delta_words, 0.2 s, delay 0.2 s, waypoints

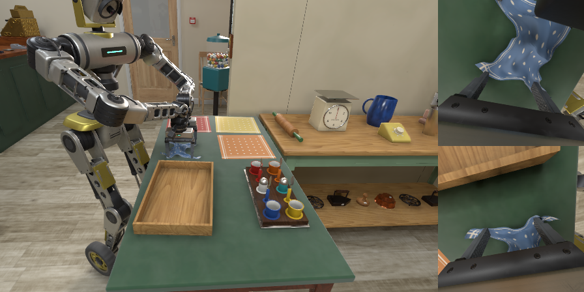R -148 530 916, 0 100 0, -100 0 -2, 93. L -145 530 1047, 0 100 -1, -100 0 -2, 90. Base. Camera 543, 2 46 89, 100 -4 0

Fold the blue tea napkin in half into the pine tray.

R right 21 down 6 away 9 ccw 9 close 3 L down 6 away 12 ccw 9 B500500500
